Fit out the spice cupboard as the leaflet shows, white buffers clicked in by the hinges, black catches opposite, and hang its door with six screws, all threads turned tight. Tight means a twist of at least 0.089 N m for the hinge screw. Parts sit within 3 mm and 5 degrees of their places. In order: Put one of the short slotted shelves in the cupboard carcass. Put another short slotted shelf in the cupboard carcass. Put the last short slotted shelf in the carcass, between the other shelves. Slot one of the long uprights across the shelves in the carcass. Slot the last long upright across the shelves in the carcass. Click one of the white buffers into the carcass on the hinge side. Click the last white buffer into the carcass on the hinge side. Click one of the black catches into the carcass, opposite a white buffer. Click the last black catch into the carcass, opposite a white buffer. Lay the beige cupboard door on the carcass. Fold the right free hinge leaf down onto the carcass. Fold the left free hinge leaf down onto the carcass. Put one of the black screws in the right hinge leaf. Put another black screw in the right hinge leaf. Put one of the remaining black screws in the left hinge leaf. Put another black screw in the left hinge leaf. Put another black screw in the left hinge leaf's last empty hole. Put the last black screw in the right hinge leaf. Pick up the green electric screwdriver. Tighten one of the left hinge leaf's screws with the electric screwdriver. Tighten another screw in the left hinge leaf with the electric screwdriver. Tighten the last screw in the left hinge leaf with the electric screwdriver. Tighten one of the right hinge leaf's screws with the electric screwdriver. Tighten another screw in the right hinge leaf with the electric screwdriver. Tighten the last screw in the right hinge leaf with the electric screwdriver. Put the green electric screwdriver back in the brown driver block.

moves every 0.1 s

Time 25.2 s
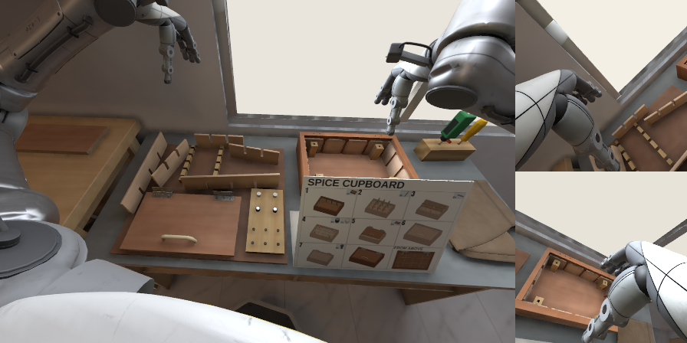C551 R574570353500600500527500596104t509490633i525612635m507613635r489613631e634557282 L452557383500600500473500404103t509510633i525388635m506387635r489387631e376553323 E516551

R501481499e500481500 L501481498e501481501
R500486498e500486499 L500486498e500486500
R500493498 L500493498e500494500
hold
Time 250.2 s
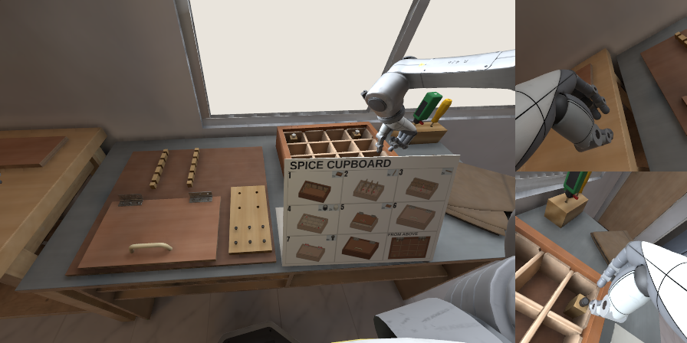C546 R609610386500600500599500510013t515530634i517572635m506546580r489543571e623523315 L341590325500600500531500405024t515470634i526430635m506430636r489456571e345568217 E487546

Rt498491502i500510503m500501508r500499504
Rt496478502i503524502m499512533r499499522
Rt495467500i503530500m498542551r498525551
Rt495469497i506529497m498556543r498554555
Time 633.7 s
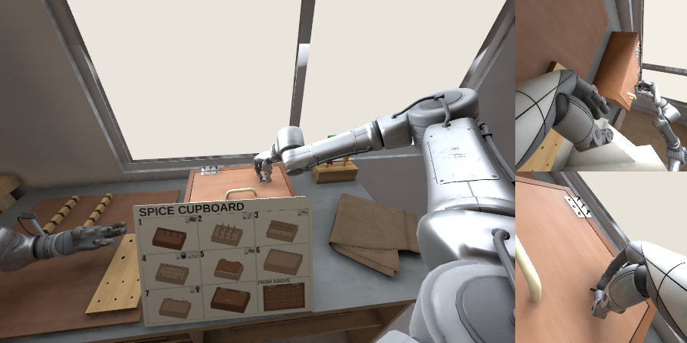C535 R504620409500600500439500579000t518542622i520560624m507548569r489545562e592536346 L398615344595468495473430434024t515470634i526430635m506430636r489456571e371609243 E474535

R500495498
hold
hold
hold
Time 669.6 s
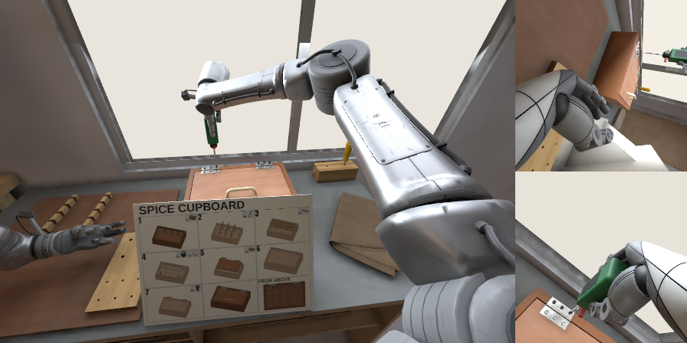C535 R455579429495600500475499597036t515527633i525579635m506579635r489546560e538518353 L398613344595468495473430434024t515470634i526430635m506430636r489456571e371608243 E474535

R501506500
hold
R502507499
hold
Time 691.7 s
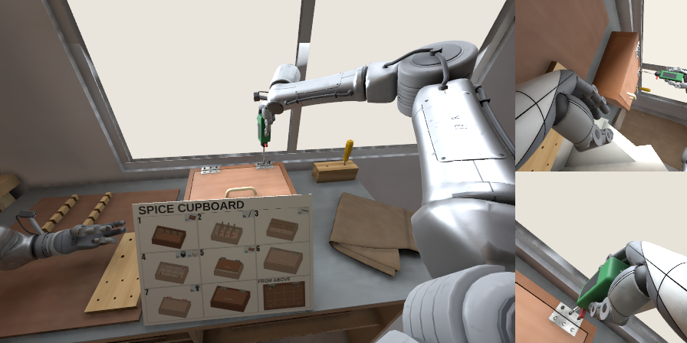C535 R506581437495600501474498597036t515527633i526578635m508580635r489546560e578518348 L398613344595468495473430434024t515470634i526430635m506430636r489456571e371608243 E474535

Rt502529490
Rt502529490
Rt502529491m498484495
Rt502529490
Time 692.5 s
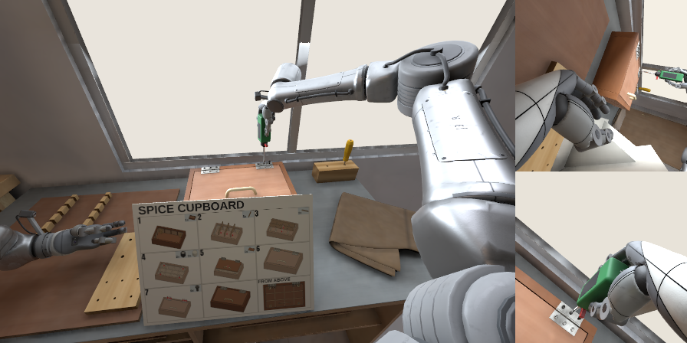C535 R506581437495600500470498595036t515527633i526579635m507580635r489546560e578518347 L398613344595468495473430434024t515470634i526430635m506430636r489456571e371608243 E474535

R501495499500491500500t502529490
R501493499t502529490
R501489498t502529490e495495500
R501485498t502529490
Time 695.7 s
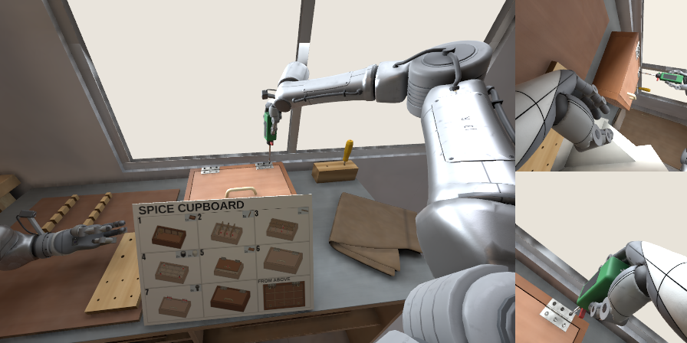C535 R512579438494600502475497597036t515527633i526579635m507580635r489546560e582518346 L398613344595468495473430434024t515470634i526430635m506430636r489456571e371608244 E474535

R501506499t501529490
Rt502529490
R501506499t502529491
R501506499t501529491
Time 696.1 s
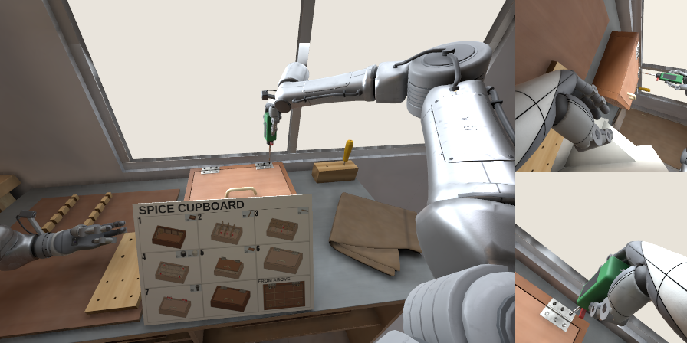C535 R512580438494600502475497597036t515527633i526579636m507580635r489546560e582518346 L398613344595468495473430434024t515470634i526430635m506430636r489456571e371608244 E474535

R501506499t501529491
R501506499t502529490
R501506499t502529490
R501506499t502529491
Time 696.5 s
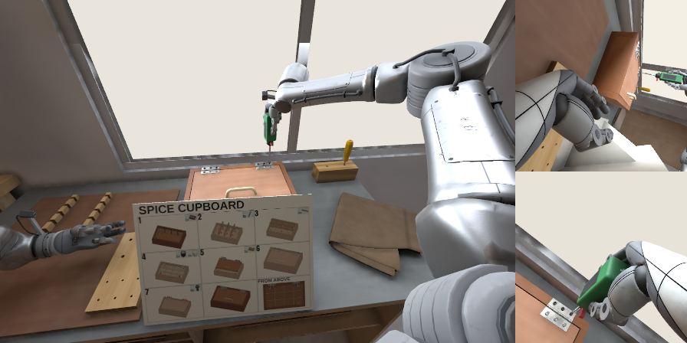C535 R512580438494600502475497597036t515527633i526579636m507580635r489546560e582518346 L398613344595468495473430434024t515470634i526430635m506430636r489456571e371608244 E474535

Rt502529491
R501506499t502529491i498484496
Rt502529490
Rt502529491
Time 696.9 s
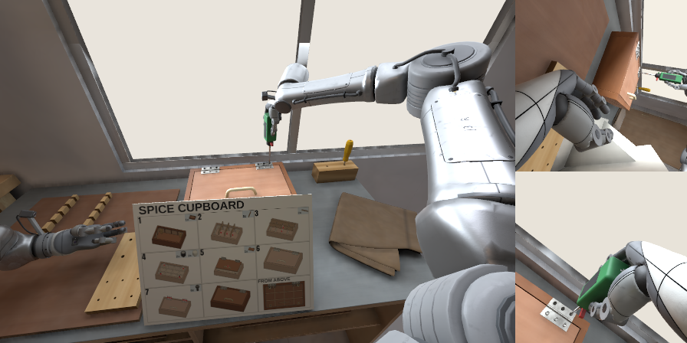C535 R512580438494600502475497597036t515527633i525579635m507580635r489546560e582518346 L398613344595468495473430434024t515470634i526430635m506430636r489456571e371608244 E474535

Rt502529491
Rt502529491
Rt502529491
Rt502529491
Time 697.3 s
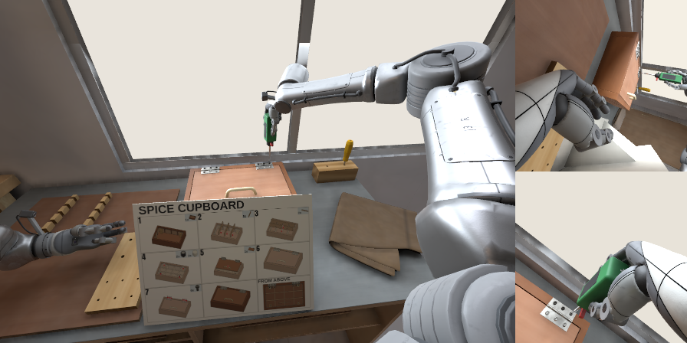C535 R512580438494600502475497597036t515527633i525579635m507580635r489546560e582518346 L398613344595468495473430434024t515470634i526430635m506430636r489456571e371608244 E474535

Rt502529491
Rt502529491
Rt502529491
Rt502529491
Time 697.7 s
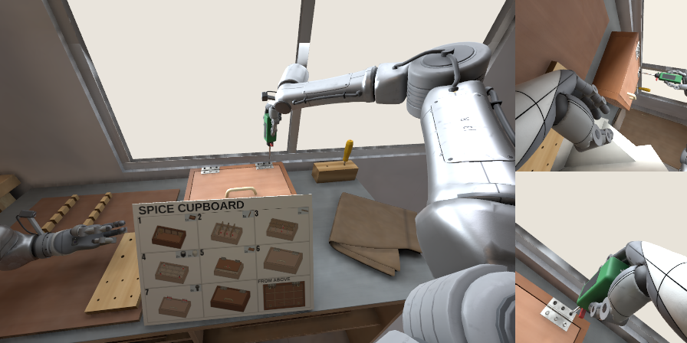C535 R512581438494600502475497597036t515527633i525579635m507579635r489546560e582518346 L398613344595468495473430434024t515470634i526430635m506430636r489456571e371608244 E474535

Rt502529491
Rt502529491
Rt502529491
R501503499t502529491
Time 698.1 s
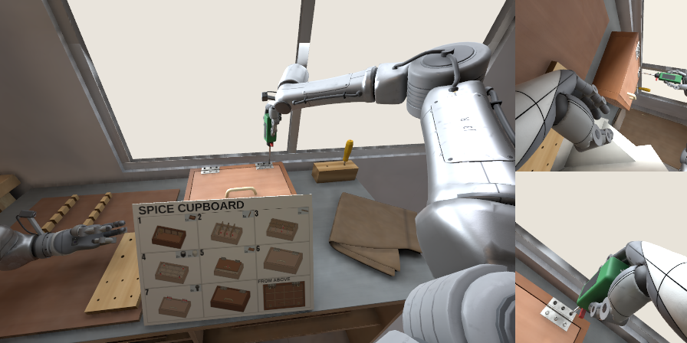C535 R512581438494600502475497597036t515527633i525579635m507579635r489546560e582518346 L398613344595468495473430434024t515470634i526430635m506430636r489456571e371608244 E474535

Rt502529491
Rt502529491
Rt502529491
Rt502529491
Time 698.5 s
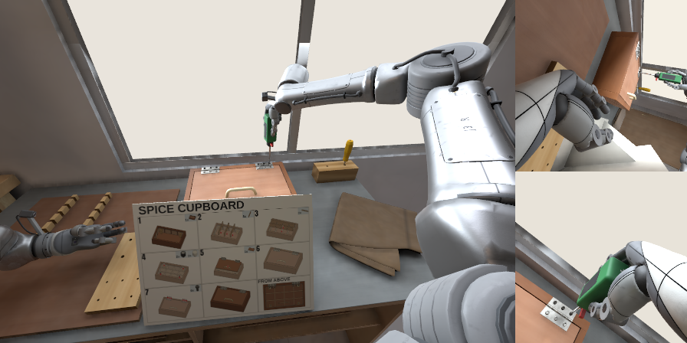C535 R512581438494600502475497597036t515527633i525578635m507580635r489546560e582518346 L398613344595468495473430434024t515470634i526430635m506430636r489456571e371608244 E474535

Rt502529491
Rt502529491
Rt502529491i498485497
Rt502529490
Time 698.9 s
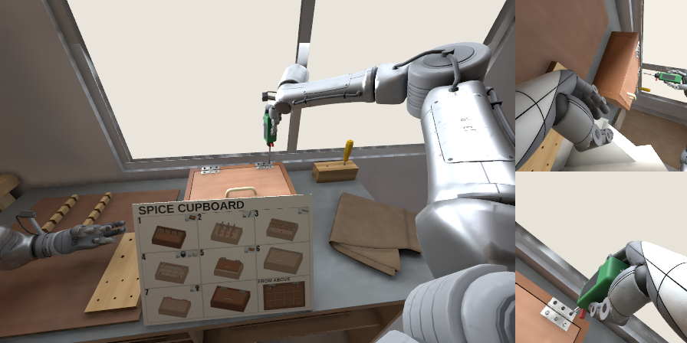C535 R512581438494600502474497597036t515527633i526578635m508580635r489546560e582518346 L398613344595468495473430434024t515470634i526430635m506430636r489456571e371608243 E474535

Rt502529490
Rt502529490m498484495
Rt502529490
R501501499499501500500t502529491
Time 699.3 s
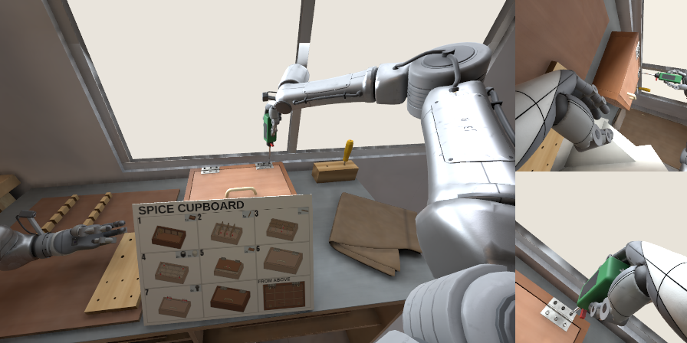C535 R512581438494600502474497596036t515527633i526578636m508580635r489546560e582518346 L398613344595468495473430434024t515470634i526430635m506430636r489456571e371608243 E474535

R501499499499500500500t502529491
R501498499500496500500t502529490e496498501
R501497499500490500500t502529490
R501495499500490500500t502529490i498485496
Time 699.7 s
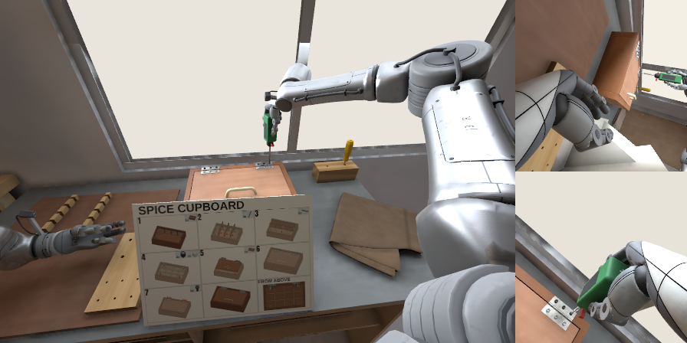C535 R512581437494600500466498594036t515527633i525578636m507580635r489546560e582518346 L398613344595468495473430434024t515470634i526430635m506430636r489456571e371608243 E474535

R501493499t502529490
R503486498t502529490
R505478497t502529490
R515477494500502500500t502529490
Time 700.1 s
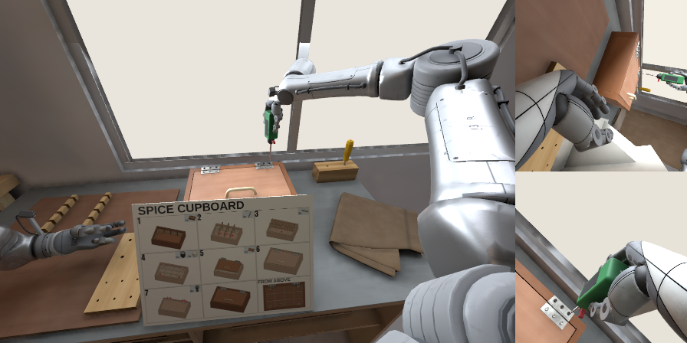C535 R513576437494600500462498592036t515527633i525578635m507579635r489546560e583517344 L398613344595468495473430434024t515470634i526430635m506430636r489456571e371608243 E474535

R529482491500503500500t502529490
R541491489500504500500t502529490
R547497489500504501500t502529490
R549502491500504501500t502529490e527501484
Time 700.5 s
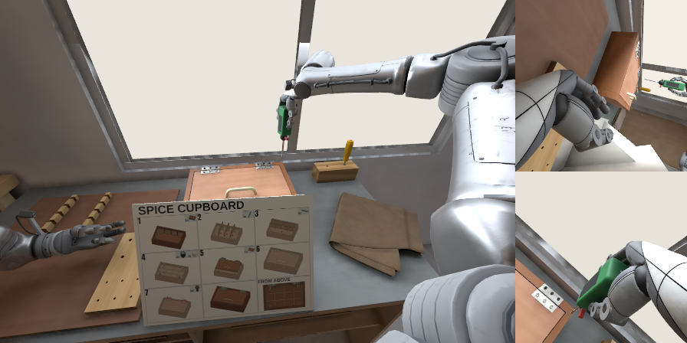C535 R528572434493600501467497594036t515527633i525578635m507579635r489546560e595516338 L398613344595468495473430434024t515470634i526430635m506430636r489456571e371608243 E474535

R550503493500504500500t502529490
R550502497500505500500t502529490
R552503502500505500500t502529490
R551503508500505500500t502529490
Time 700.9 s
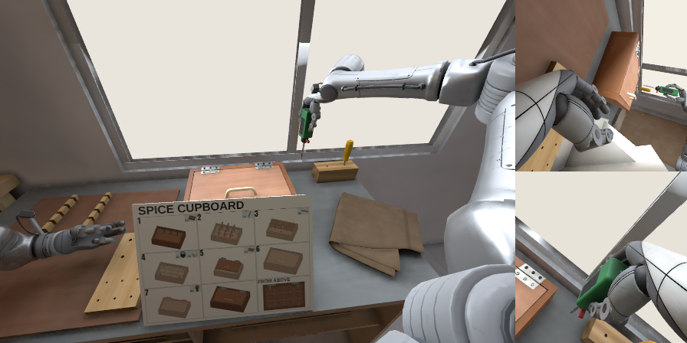C535 R549574434493600501473497596036t515527633i525578635m507579635r489546560e605518331 L398613344595468495473430434024t515470634i526430635m506430636r489456571e371608243 E474535

R550503513500505500500t502529490
R547503516500504500500t502529490e499504503
R544504519500504500500t502529490e494504507
R539506518501504500500t502529490e492506510
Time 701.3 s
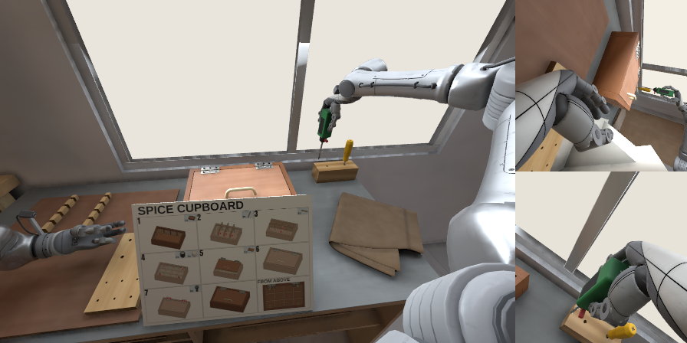C535 R569577441492600501479497598036t515527633i525578635m507579635r489546560e607520331 L398613344595468495473430434024t515470634i526430635m506430636r489456571e371608243 E474535

R535510516501504500500t502529490
R526515512t502529490
R514516506500502499500t502529490
R505513501t502529490
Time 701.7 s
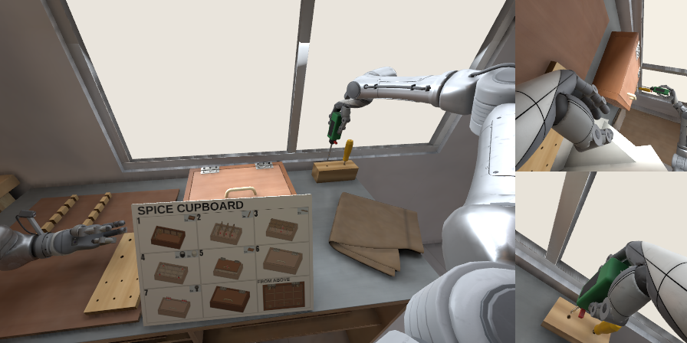C535 R580584446492600501483497598036t515527633i525578635m507579635r489546560e605523334 L398613344595468495473430434024t515470634i526430635m506430636r489456571e370608243 E474535

Rt502529490
R499498498501500500500t502529490
Rt502529490
Rt502529490
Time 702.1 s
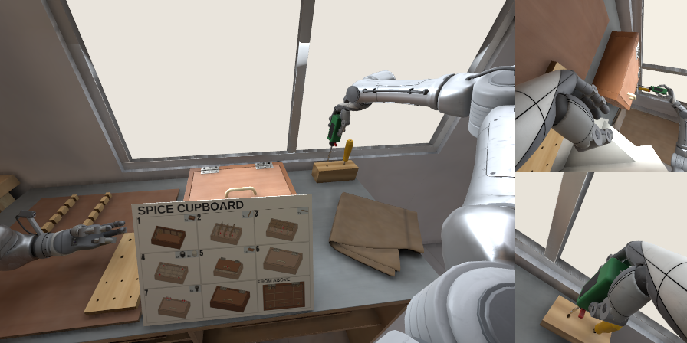C535 R580585447492600502483497598036t515527633i525578635m507579635r489546560e605524334 L398613344595468495473430434024t515470634i526430635m506430636r489456571e371608243 E474535

R499502498500500499500t502529490
R499509499499500498500t502529490
R498516499t502529490
R499521498t502529490
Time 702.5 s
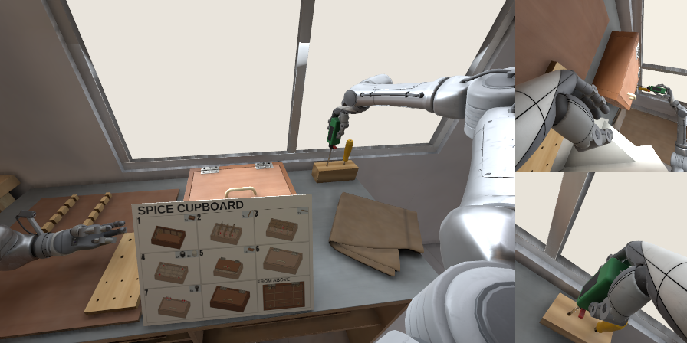C535 R580589447494600501483498599036t515527633i525578635m507579635r489546560e604525335 L398613344595468495473430434024t515470634i526430635m506430636r489456571e371608243 E474535

R499525498t502529490
R500528498t502529490e494509508
R500526498t502529490
R499522498t502529490
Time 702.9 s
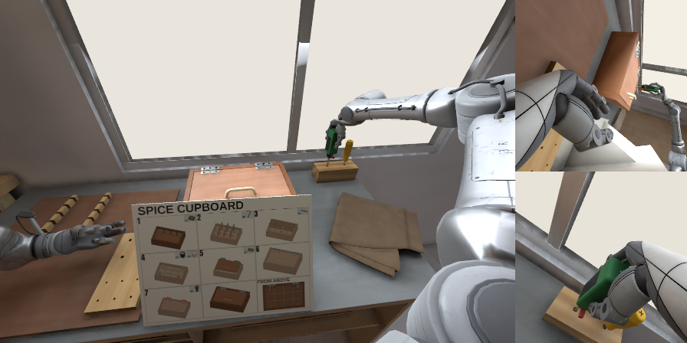C535 R580602447494600501483498599036t515527633i525578635m507579635r489546560e603529337 L398613344595468495473430434024t515470634i526430635m506430636r489456571e371608243 E474535

R499514498t502529490
R499504498t502529490
Rt502529490
Rt502529490
